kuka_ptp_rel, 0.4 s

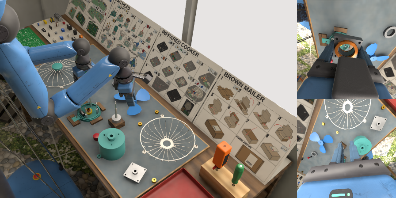R joints 14 3 122 0 -114 -150, 450 -306 262, 19 -5 -98, -68 -72 -9, 22. L joints -34 7 95 0 -101 122, 412 -3 137, 0 1 -100, 100 -3 0, 72. Torso joints 806. Base. Camera -72 -1022 1131, 46 55 -70, 78 -62 3

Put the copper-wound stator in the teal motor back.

R: PTP_REL {A1 -0.10, A2 0.02, A3 0.00, A4 -0.05, A5 -0.02, A6 0.07}
L: PTP_REL {A1 -7.03, A2 0.31, A3 -2.07, A4 0.03, A5 1.74, A6 7.04}
L: GRIP(61.7)
